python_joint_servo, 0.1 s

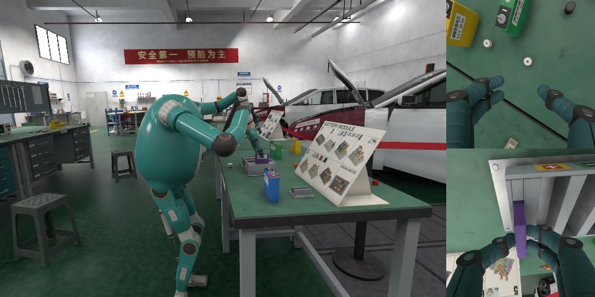R joints 60 50 -38 127 58 -100 -24, 448 -138 105, 39 11 -91, -12 99 7, 9, tips 0 -13 145, 12 13 146, -12 13 147. L joints 60 81 -25 122 -97 100 -100, 441 324 205, 32 6 -95, -83 -47 -31, 46, tips 0 32 146, 12 -31 147, -12 -31 147. Torso joints 471. Base. Camera 305 -1352 378, -4 98 -19, 100 4 -3
right.servo_j([1.049, 0.881, -0.657, 2.220, 1.009, -1.751, -0.423])
right.gripper.move(0.009)
right.move_thumb(0.000, -0.013, 0.145)
right.move_index(0.012, 0.013, 0.146)
right.move_middle(-0.012, 0.013, 0.147)
left.servo_j([1.052, 1.412, -0.429, 2.129, -1.696, 1.752, -1.742])
left.gripper.move(0.046)
left.move_thumb(0.000, 0.032, 0.146)
left.move_index(0.012, -0.031, 0.147)
left.move_middle(-0.012, -0.031, 0.147)
torso.move(0.471)
base.move(0.000, 0.000, 0.000)

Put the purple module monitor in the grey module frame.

right.servo_j([1.056, 0.872, -0.716, 2.198, 0.978, -1.742, -0.420])
right.gripper.move(0.000)
right.move_thumb(0.000, -0.005, 0.141)
right.move_index(0.012, 0.005, 0.144)
right.move_middle(-0.012, 0.005, 0.144)
left.servo_j([1.053, 1.415, -0.426, 2.130, -1.693, 1.752, -1.742])
left.move_thumb(0.000, 0.033, 0.145)
torso.move(0.470)
